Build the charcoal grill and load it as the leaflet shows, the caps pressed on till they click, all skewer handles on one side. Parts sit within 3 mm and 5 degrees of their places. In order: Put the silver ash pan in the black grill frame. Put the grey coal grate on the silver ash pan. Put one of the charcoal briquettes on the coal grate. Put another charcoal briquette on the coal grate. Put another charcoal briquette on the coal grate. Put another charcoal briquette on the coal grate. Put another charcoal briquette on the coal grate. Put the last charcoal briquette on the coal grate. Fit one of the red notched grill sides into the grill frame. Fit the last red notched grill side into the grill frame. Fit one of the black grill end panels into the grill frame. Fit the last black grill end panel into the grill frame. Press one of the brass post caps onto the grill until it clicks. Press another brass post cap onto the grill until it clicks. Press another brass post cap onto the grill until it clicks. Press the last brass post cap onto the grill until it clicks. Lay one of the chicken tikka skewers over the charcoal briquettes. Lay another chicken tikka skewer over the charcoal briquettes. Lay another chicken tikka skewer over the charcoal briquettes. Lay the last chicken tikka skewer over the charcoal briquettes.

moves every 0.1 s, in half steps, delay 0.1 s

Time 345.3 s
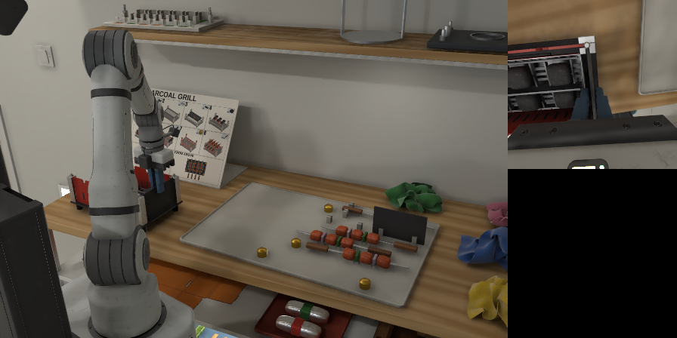C525 R425669585500600500584500446012e425556512

R553414489500512500500
R580434483500520500500
R602460480498526500500
R610480477500530500500
R614498476500530500500
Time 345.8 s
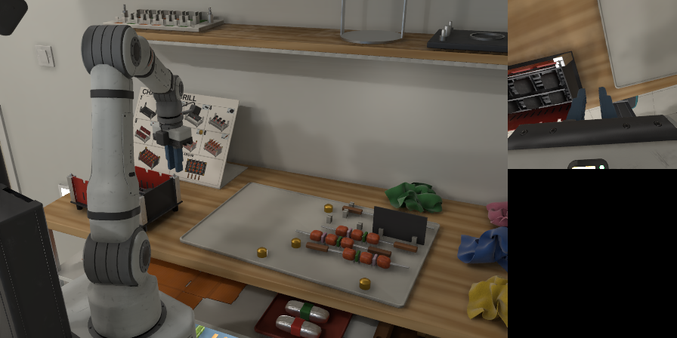C525 R442652581499600499575500434021e430552500

R614506476500530498500
R614510476498532498500
R614510476500532498500
R614510476500532498500
R614510476500532498500
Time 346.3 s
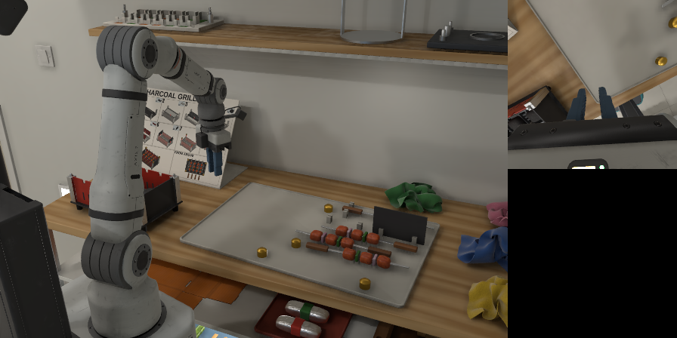C525 R471654575499600500554500416021e437552500

R614510476500532500500
R614510476500530500500
R614510474500530498500
R614510476500532498500
R614510476500532498500
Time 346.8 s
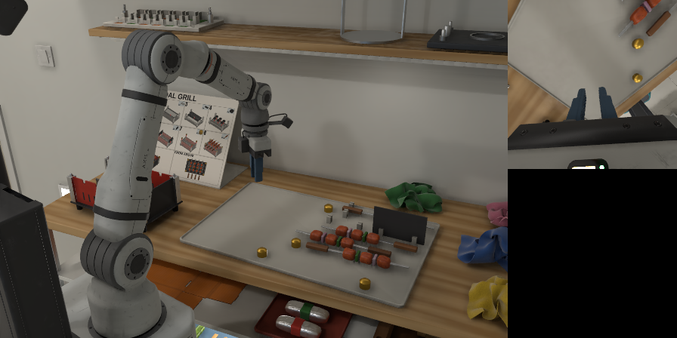C525 R496656570499600500532500405021e449555503

R614508476500532498500
R614508476500530498500
R612508476500530498500
R614510476500532500500
R612510474500532500500
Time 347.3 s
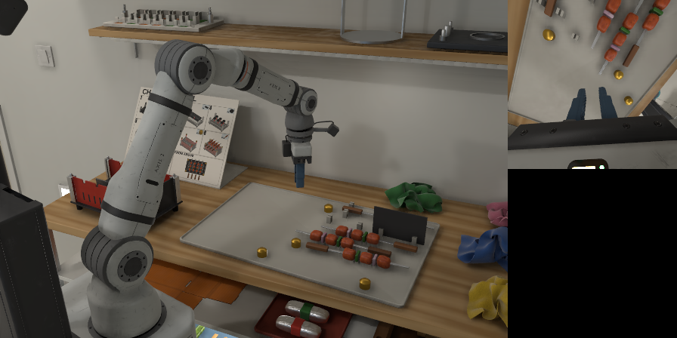C525 R527658564499600500503500400021e463562506

R612508474500532498500
R612508474500530498500
R614508476500530498500
R614510476500530500500
R612510476500532498500
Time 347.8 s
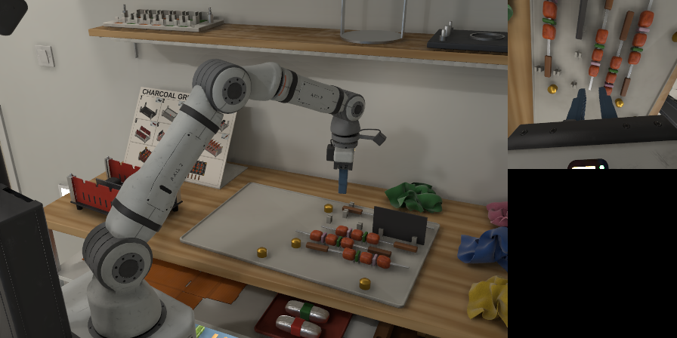C525 R553660558499600500478500402021e481572508

R610510475500532498500
R610512475500528498500
R606514477502524500500
R588518482502516500500
R565520487500508498500
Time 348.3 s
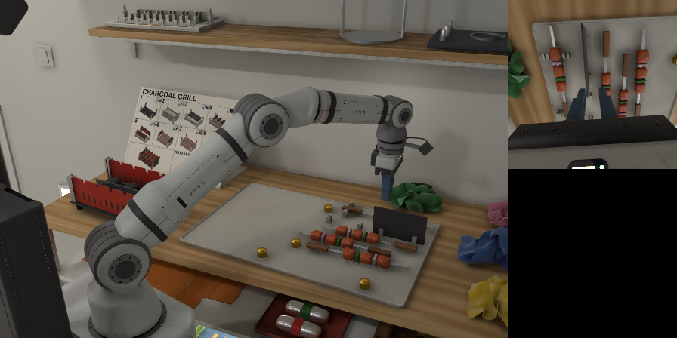C525 R583663552499600501453500412021e500592510

R537524491500504498500
R518526496
R506520499
hold
hold
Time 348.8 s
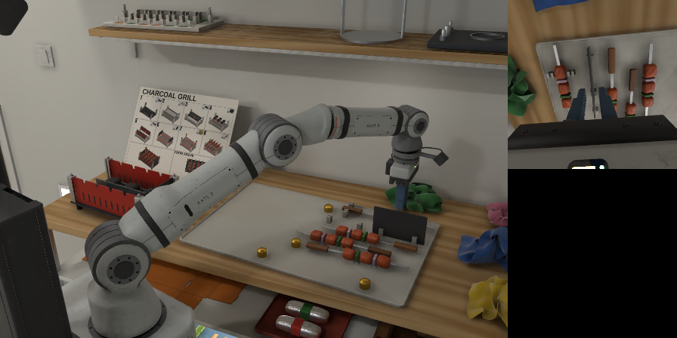C525 R590669550499600501450500413021e507603510

hold
R500512500
R500528502
R498544500
R498548500
R500542500
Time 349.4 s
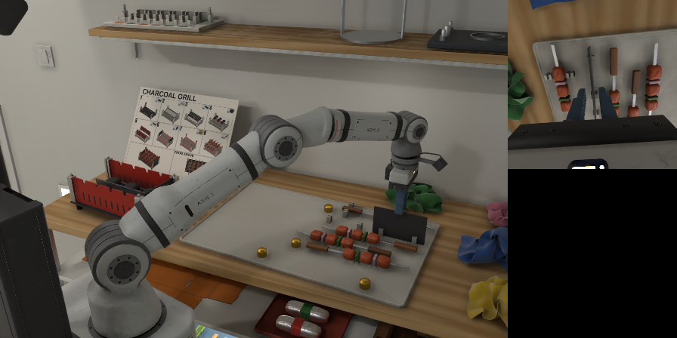C525 R590674551499600501451500413021e507604510

R500534500
R500518500
hold
hold
R500500500500500500479
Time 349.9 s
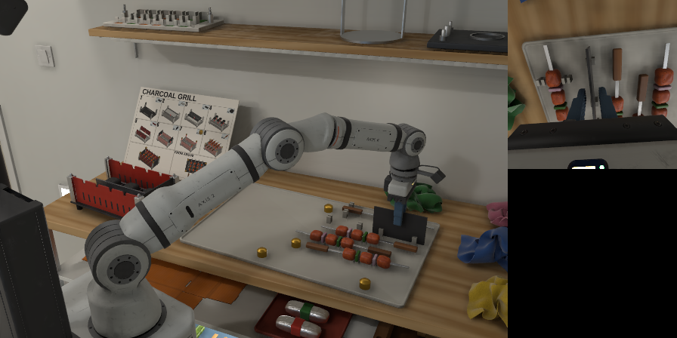C525 R590681551500600501451500413021e508606511

hold
hold
hold
hold
hold
hold
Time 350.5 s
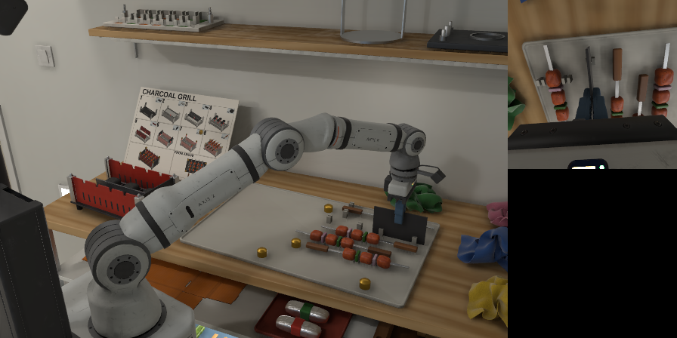C525 R590681551500600501451500413003e508606511

hold
R500476500
R498450500
R488420504500498500500
R471408508500496500500
R442412518500492500500
R415430528500486500500
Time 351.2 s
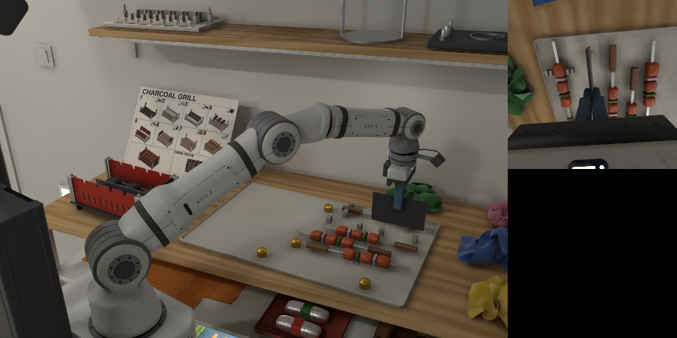C525 R588668551500600501452500412003e505600510

R398450534500482500500
R392464535500478500500
R390474536500478502500
R388478536500476502500
R388484536500476500500
